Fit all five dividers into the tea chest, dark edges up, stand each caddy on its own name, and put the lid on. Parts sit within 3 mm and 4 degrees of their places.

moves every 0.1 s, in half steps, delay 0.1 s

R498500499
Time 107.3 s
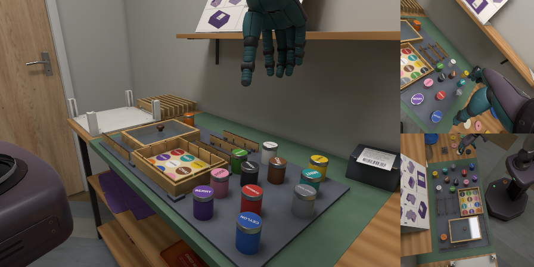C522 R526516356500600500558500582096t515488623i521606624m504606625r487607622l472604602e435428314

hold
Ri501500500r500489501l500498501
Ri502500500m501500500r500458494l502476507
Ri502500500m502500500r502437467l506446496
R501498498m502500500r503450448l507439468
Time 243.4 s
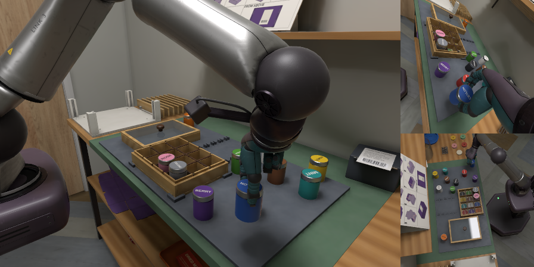C522 R522562345500600500509500600041t515517624i524574626m506573625r490541557l479540552e464475367

R408466610m500494498r499501499l500501499
R398488623
R395496628
R395498628500500500500r500502499l500501500
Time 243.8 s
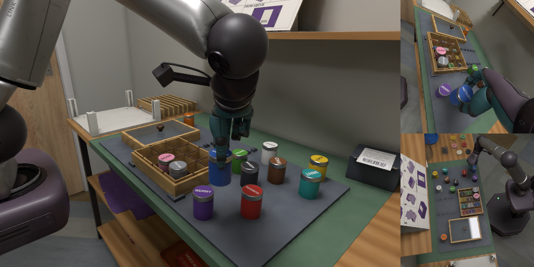C522 R509556363500600500509500600041t515517624i524574626m506573625r490542556l478541551e445464372

R394500630
R395498628
R395498628
R395498628
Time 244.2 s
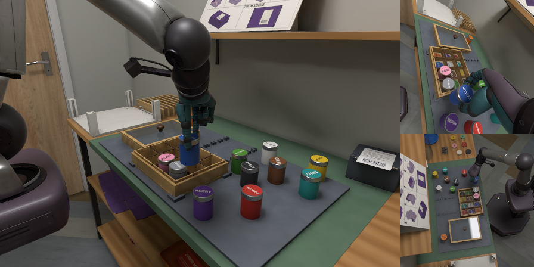C522 R492556383500600500509500600041t515517624i524574626m506573625r490543556l478542551e424456370

R395500628
R395500628
R406514614
R426540590
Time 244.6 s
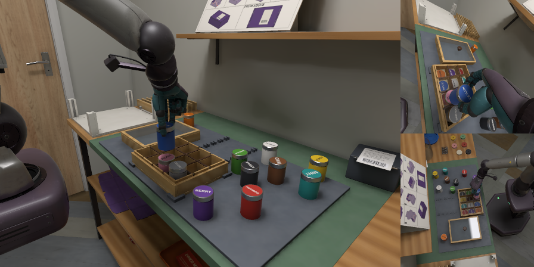C522 R476557404500600499509501600041t515517624i524574626m506573625r490543556l478542551e410453357

R450558558
R474562531
R488548512
R497528501
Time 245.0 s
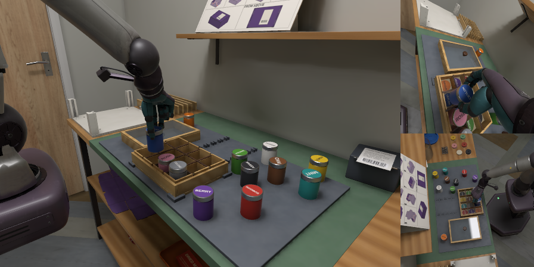C522 R468565414500600500509500600041t515517624i524574626m506573625r490543556l478542551e410453359

hold
hold
hold
hold
hold
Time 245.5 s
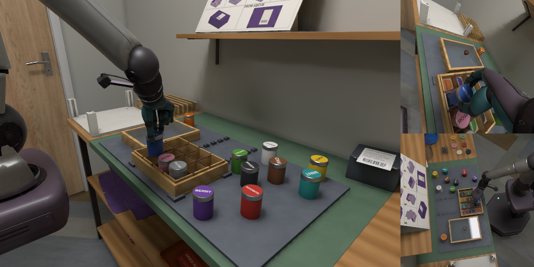C522 R467567414500600500509500600041t515517624i524574626m506573625r490543556l478542551e411453363

hold
R500500496
hold
hold
R501498498
R501498498
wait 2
R501510498499500502500
R501524498498500503500
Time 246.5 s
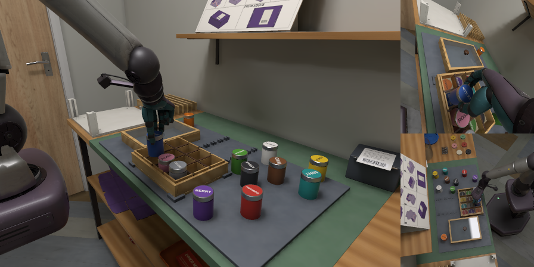C522 R468567414500600500509500600041t515517624i524574626m506573625r490543556l478542551e411453363

R500540500
R500552500
R498554499
R499552497
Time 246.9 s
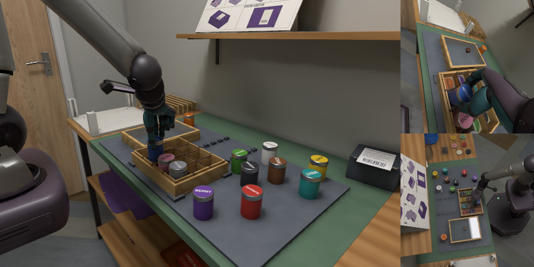C522 R468573414498600499509501600041t515517624i524574626m506573625r490543556l478542551e414455369

R499542497
R499530497
R499516497
hold
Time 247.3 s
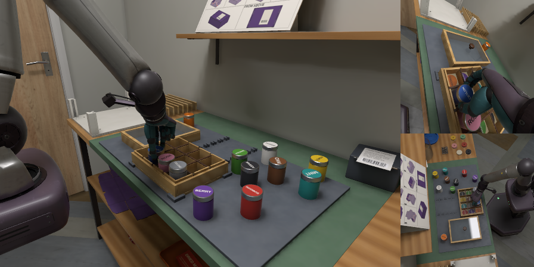C522 R468580414498600499509501600041t515517624i524574626m506573625r490543556l478542551e419457377

R499502497
hold
hold
R499498497
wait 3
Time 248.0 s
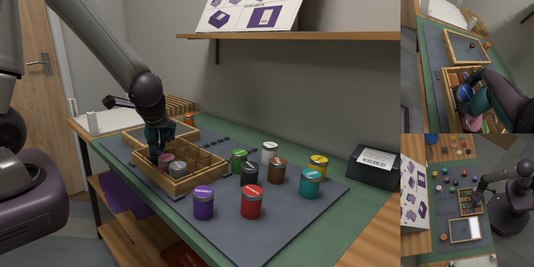C522 R468581414498600499509501600041t515517624i524574626m506573625r490543556l478542551e419458377

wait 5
Rt500507499i500496499m500497499
R499502497t500499500i500501500m500501500
Rt500498500i500503500m500502500
Rt500496500i500504500m500504500
Rt500489500i500512500m500513500r500498502l500499502
R500500500i500512500m500513500r500499504l501498503
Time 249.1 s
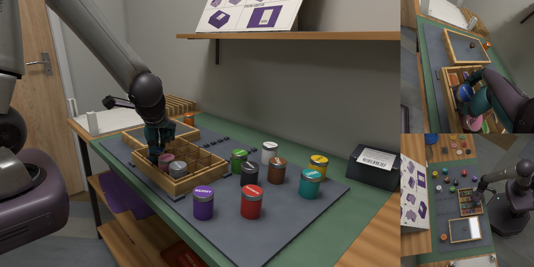C522 R468581414498600499509501600046t515515624i524577625m506575625r490543556l478542551e419458378

Rt500493500r500498507l501498506
Rl500500504
Rr500500504l500500503
Rr500500502l500500502
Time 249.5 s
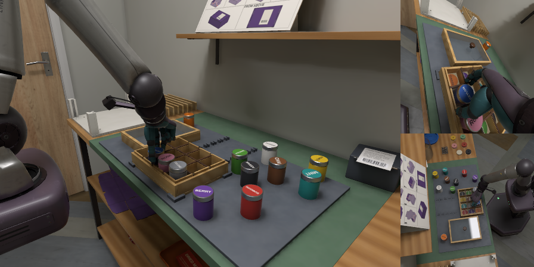C522 R468581414498600499509501600068t515505624i524588626m506588625r490541562l479540556e420458378

Rr500500502
R499498497
R499486497r500500502l500500501
R499466497r500499501
R503444514r500499501
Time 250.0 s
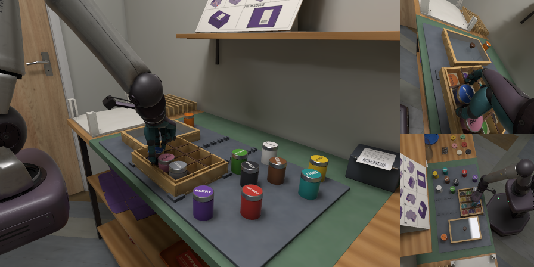C522 R468581414498600499509501600069t515505624i524588626m506588625r490541565l478540558e419458377

R508428540l501499501
R516436580
R524456618
R528480644
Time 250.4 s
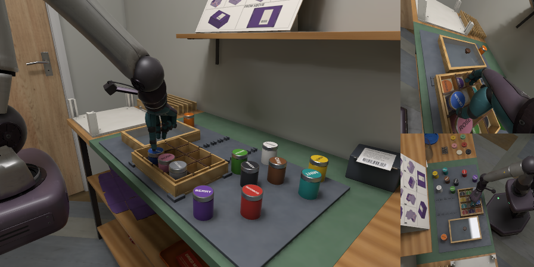C522 R469571419499600499509501600069t515505624i524588626m506588625r490540566l479539560e415455371

R532494658501500498500
R531498663
R530498664
R531498663
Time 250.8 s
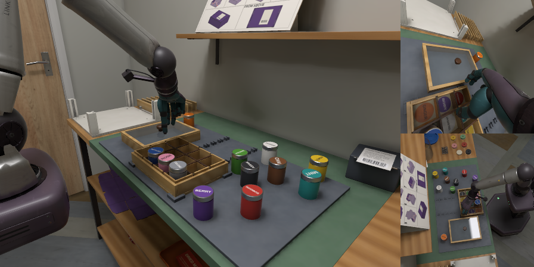C522 R474569443499600498509502600069t515505624i524588626m506588625r490540566l479539560e416460385

R531500663
R531500663
R531500663502500497500
R531498663
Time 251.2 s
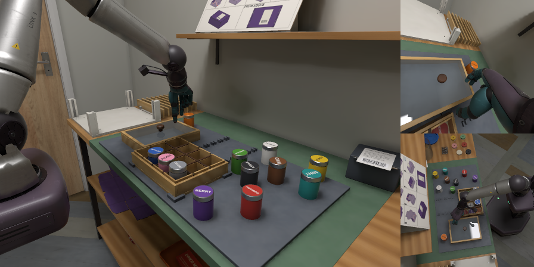C522 R479569470499600498509502600069t515505624i524588626m506588625r490540566l479539560e419470401

R532498661
R530504650
R529516633
R521528600
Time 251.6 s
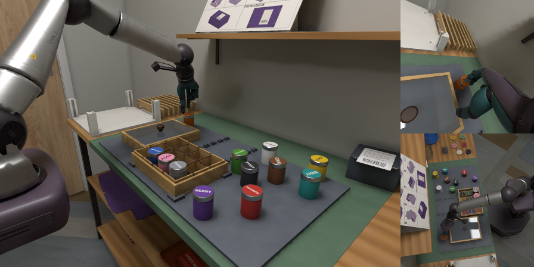C522 R484569496500600498508502600069t515505624i524588626m506588625r490540566l479539560e422484416

R513536562
R508532529
R504520509
hold
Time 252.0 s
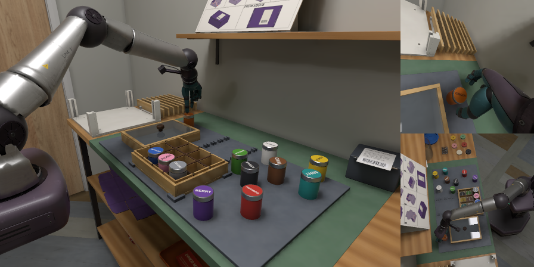C522 R487574509500600498508502600069t515505624i524588626m506588625r490540566l479539560e427496423

hold
hold
R500502496t500501500i500499500m500499500
R500514496502500501500t500505500i500495500m500495500
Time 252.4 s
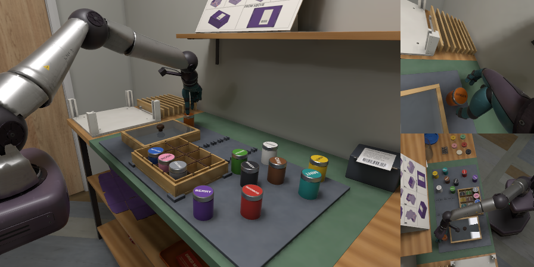C522 R487575510500600499509501600069t515505624i524588626m506588625r490540566l479539560e427497424

R500530496
R502540497t500505500i500495500m500495500
R501538498502500501500t500505500i500495500m500495500
R501526498i500495500m500495500
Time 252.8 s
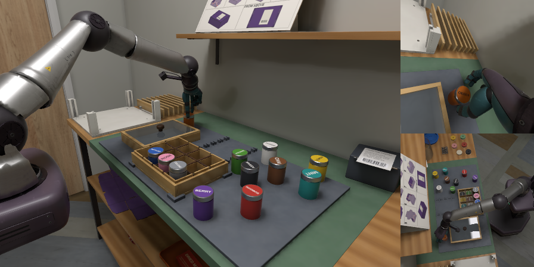C522 R487580510500600500509500600058t515510624i524583626m506582625r490540566l479539560e428498424

Rt500504500i500495500m500495500
Rt500504500i500495500m500495500
Rt500504500i500495500m500495500
Rt500504500i500495500m500496500
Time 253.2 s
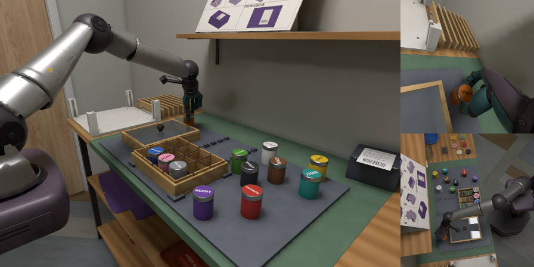C522 R487583510500600500509500600046t515515624i524576626m506576625r490540566l479539560e428500425

Rt500499500i500494500m500496500
Rt500500499i500499500m500501500
Rt500506499i499498499m500499499r500500499l500500499
Rt501514499i499496499m500496499r500500497l500500498
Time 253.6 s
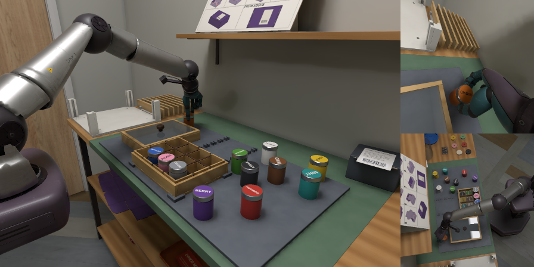C522 R487583510500600500509500600045t515514624i524574626m506574625r490540566l479539560e428500425

Rt501516498i499493499m500494499l501500497
Ri499492499m500494499r500500497
Rt501514497i499490498m500492498r500500497l501501497
Rt501514498r500500497
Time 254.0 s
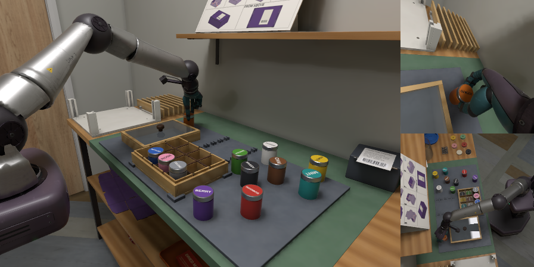C522 R487583510500600500509500600041t515518624i524574626m506573625r490540563l479539557e428500425

Rr500500497l500500498
R499496497t501515498r500500497l500500498
hold
Ri499492499m500494499r500501498l500501498
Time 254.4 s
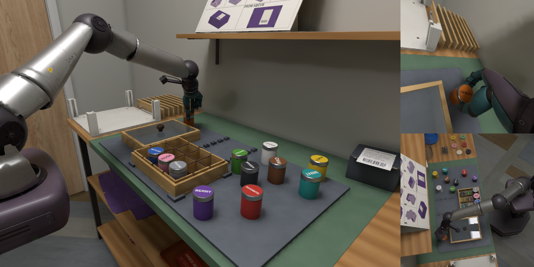C522 R487583510500600500509500600041t515517624i524573625m506572625r490540559l479540554e428500425

hold
hold
R500474496r499501499l500501499
R498448492
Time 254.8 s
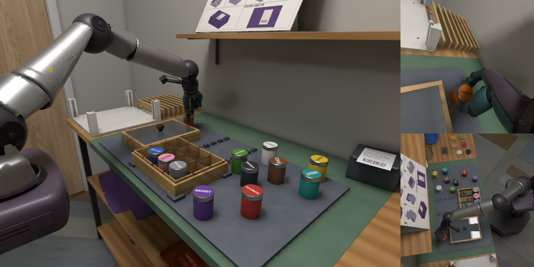C522 R487582510500600500509500600041t515517624i524574626m506572625r491541558l479541552e428500425

R492410479
R485388456m500493498r500501499l500501499
R474392416e458400439
R460416379e450384417
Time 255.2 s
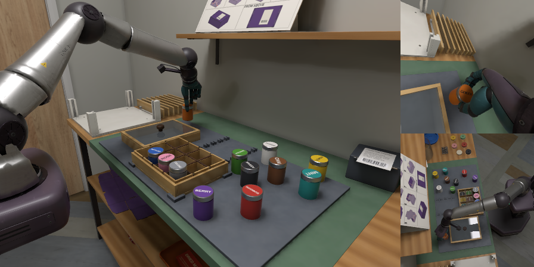C522 R486569506500600500509500600041t515517624i524574626m506572625r490542557l478542551e426493422

R450450349500500500500
R443476333
R442492328
R441500325
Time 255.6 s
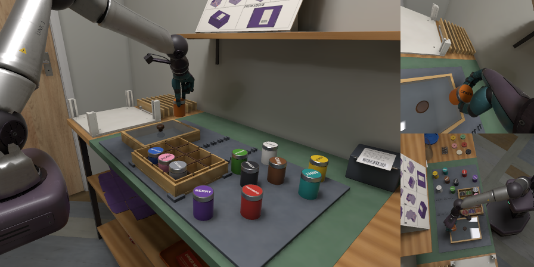C522 R478561484500600501509499600041t515517624i524574626m507572625r490542556l478542551e417475407

R442500323498500499500
R439502324
R439500324
R440504327
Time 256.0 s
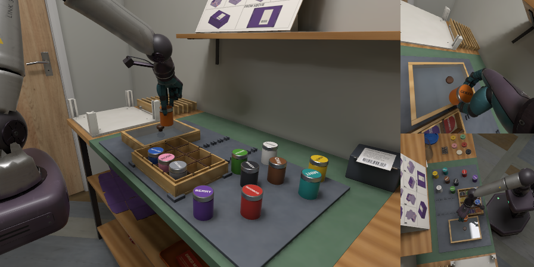C522 R469561456501600501509498600041t515517624i524574626m507572625r490542556l478542551e412461387

R445512337
R451522355
R464532391
R478536430
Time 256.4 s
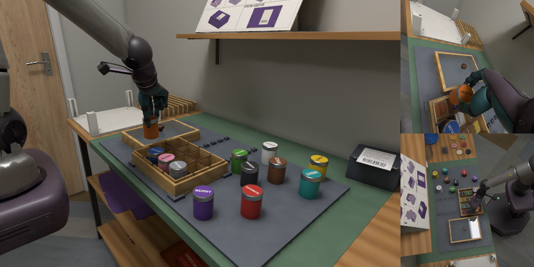C522 R460563431501600501509499600041t515517624i524574626m507572625r490542556l478542551e408454365

R489530465
hold
hold
hold
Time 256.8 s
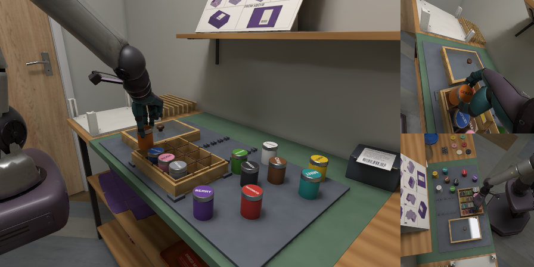C522 R458567425501600501509499600041t515517624i524574626m507572625r490542556l478542551e408453361

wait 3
R501500498
hold
Rt502515498r500501499
hold
R499500497
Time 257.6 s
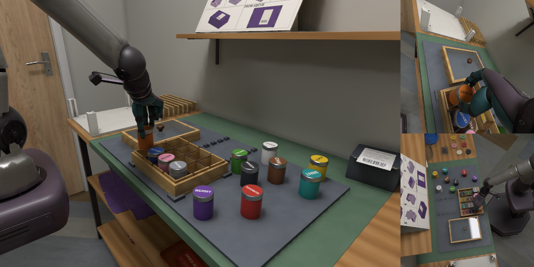C522 R458567425501600500509499600041t515517624i524574626m507572625r490542556l478542551e409453362

hold
hold
R501510498497500501500
R501524498
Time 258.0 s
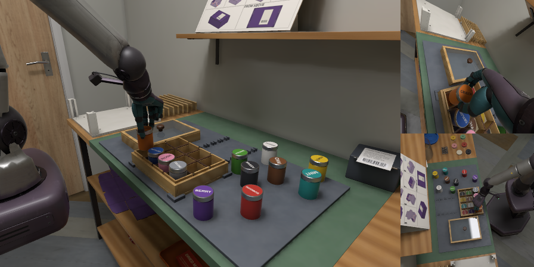C522 R458568425501600500509499600041t515517625i524574626m507572625r490543556l478542551e409453362

R502540501
R500552500
R500554500
R499552497
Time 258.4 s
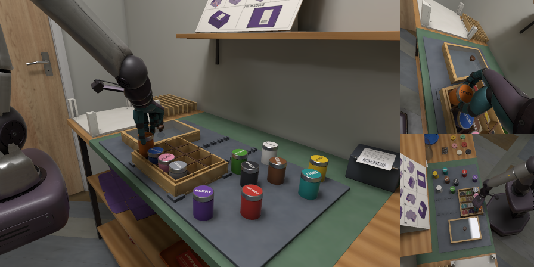C522 R458574425500600499509501600041t515517625i524574626m507572625r490543556l478542551e410454368

R499540497
R500530496
R499518497
R499508497
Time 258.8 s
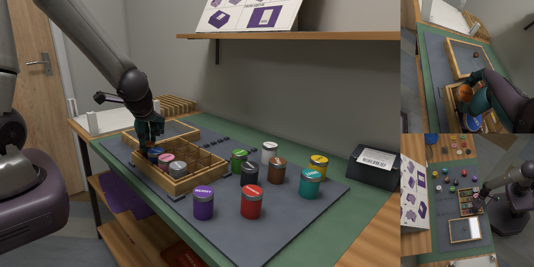C522 R459581425500600499509501600041t515517625i524574626m507572625r490543556l478542551e413457377

hold
hold
R499498497
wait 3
R501500498t501513498i499493499m499494498
Rt500505499i500497499m500498499
R499502497t500499500i500501500m500501500
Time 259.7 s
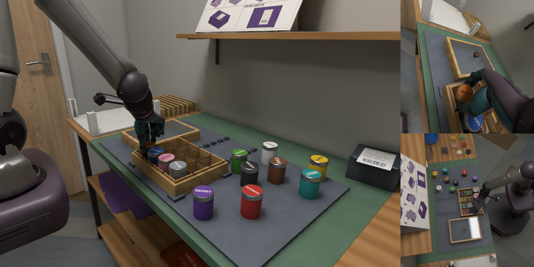C522 R459581425500600499509501600041t516517625i524573626m506572625r490543556l478542551e413457378

Rt500497500i500503500m501503500
Rt500496500i500505500m500505500
Rt500487500i500515500m500516500r500499504l500498503
Rt500490500i500516500m500514500l500499503
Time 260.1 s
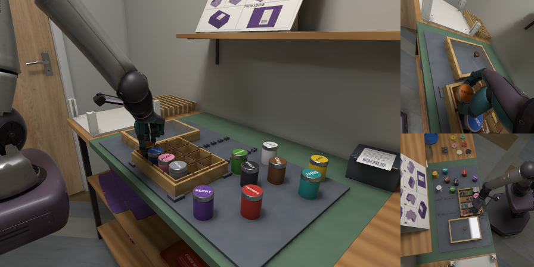C522 R459581425500600499509501600049t515513624i524577625m506576625r490543556l478542551e414457378

Rt500494500i499514499r500498507l501498506
Ri499503499r500499504l500499504
Ri500498500l500500503
R501496498i500496501r500500502l500500502
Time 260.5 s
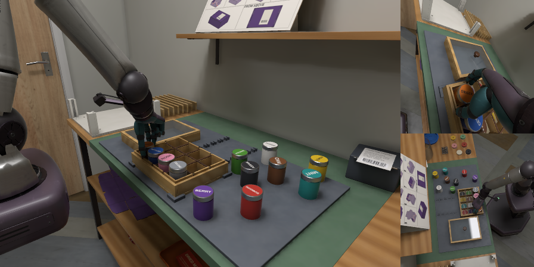C522 R458581425500600499509501600070t515505625i523592625m507588625r490541562l478540557e414457378

R501482498
R506462499i500499500r500500502
R528440493r500500502l501500501
R556426490
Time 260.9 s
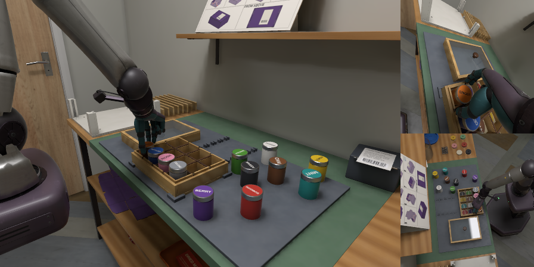C522 R459578425500600499509501600069t515505625i523588626m507588625r490541564l478540558e413456376

R598438483500504500500
R630460479l500499501
R651482476500506500500
R662494473500506500500
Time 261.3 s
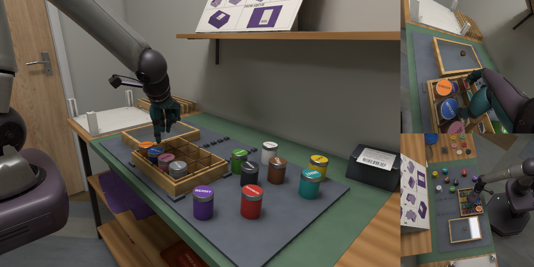C522 R474569423500600499510501599069t515505625i524589625m507589625r490541566l479539559e414456373

R664498474500508500500
R665500472500508500500
R665500472500508500500
R662502473
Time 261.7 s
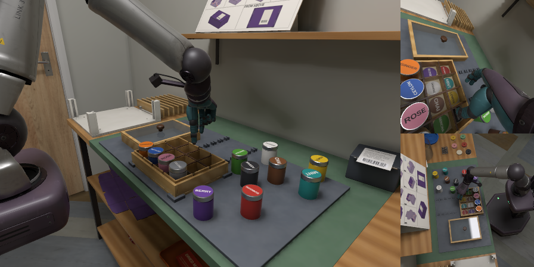C522 R500569419500600499514501599069t515505625i524589625m507589625r490541566l479539560e428463387

R650508475501504498500
R631520478501504498500
R595530483
R559536487
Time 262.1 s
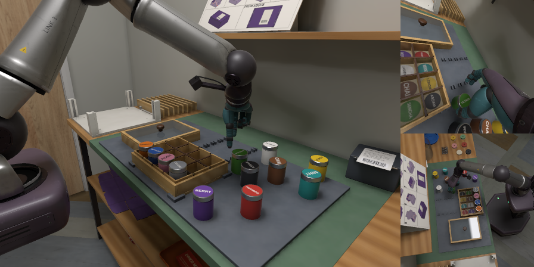C522 R524571416500600499517501599069t515505625i524589625m507589625r490541566l479539560e445474393

R528530493
hold
hold
hold
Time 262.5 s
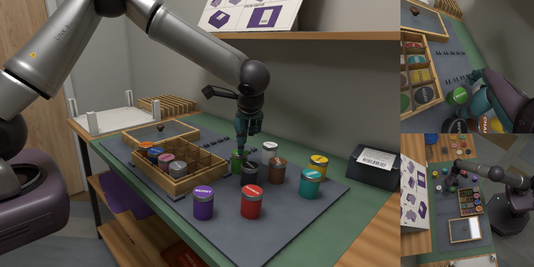C522 R530575415500600499517501598069t515505625i524589625m507589625r490541566l479539560e452480394

hold
R501514498502500501500t500504500i500495500m500495500
R501530498
R501542498t500504500i500495500m500495500
R499540497t500504500i500495500m500495500
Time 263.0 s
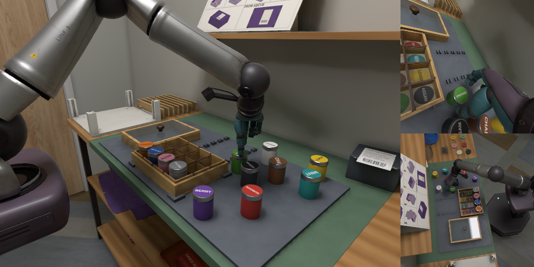C522 R530577415500600500517500598063t515507625i524585625m507585625r490541566l479539560e453481394

R498528499t500504500i500495500m500495500
R498514499t500504500i500495500m500495500
R498504499501500498500t500504500i500495500m500495500
Rt500504500i500495500m500495500
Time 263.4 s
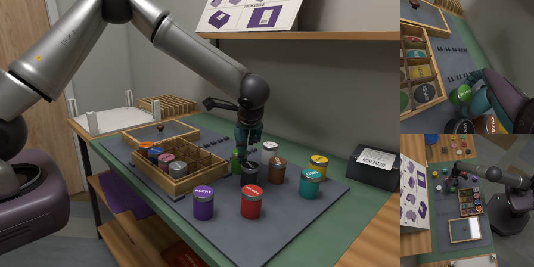C522 R530582415500600500517500598052t515512625i524579625m506579625r490541566l479539560e456483395

Rt500504500i500495500m500495500
Rt500504500i500495500m500495500
Rt499500500i500501500m500495500
Ri500501500m500495500
